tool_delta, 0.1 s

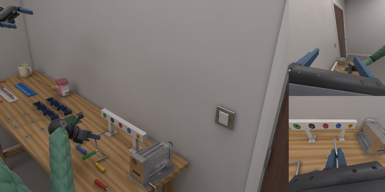R -228 822 1167, 70 54 46, 66 -26 -70, 8. L -575 299 1382, 91 7 -41, -40 36 -84, 110. Camera 960, 0 45 89, 100 0 0

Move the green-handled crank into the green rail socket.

R517451507505500507492 L500500500500500500500
